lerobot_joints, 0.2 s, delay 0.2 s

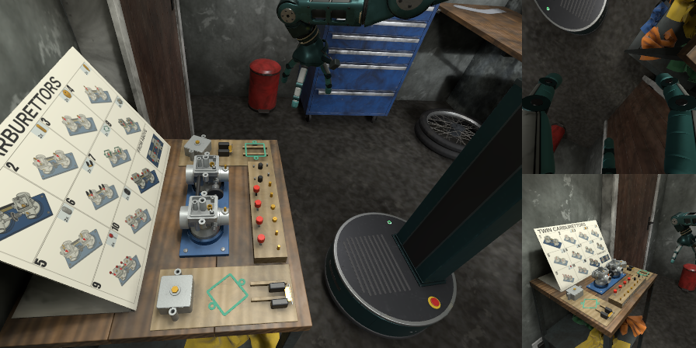R joints 31 51 30 -22 -115 -35, 473 -282 79, 0 0 -100, 100 0 0, 148, tips 0 -84 153, 73 42 153, -73 42 153. Torso joints 784. Base. Camera 760 482 520, -16 -68 -72, -98 16 8
{"j1.pos": 31.3, "j2.pos": 51.5, "j3.pos": 29.9, "j4.pos": -21.7, "j5.pos": -115.4, "j6.pos": -34.7, "grip.pos": 100, "thumb_x.pos": 0.0, "thumb_y.pos": -84.1, "thumb_z.pos": 152.6, "index_x.pos": 72.7, "index_y.pos": 42.0, "index_z.pos": 152.6, "middle_x.pos": -72.7, "middle_y.pos": 42.0, "middle_z.pos": 152.6, "t1.pos": 784.4, "forward.pos": 0.0, "left.pos": 0.0, "turn_left.pos": 0.0}

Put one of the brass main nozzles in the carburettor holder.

{"j1.pos": 31.3, "j2.pos": 51.3, "j3.pos": 30.0, "j4.pos": -21.7, "j5.pos": -115.3, "j6.pos": -34.6, "grip.pos": 100, "thumb_x.pos": 0.0, "thumb_y.pos": -84.1, "thumb_z.pos": 152.6, "index_x.pos": 72.7, "index_y.pos": 42.0, "index_z.pos": 152.6, "middle_x.pos": -72.7, "middle_y.pos": 42.0, "middle_z.pos": 152.6, "t1.pos": 829.5, "forward.pos": 0.0, "left.pos": 0.0, "turn_left.pos": 0.0}
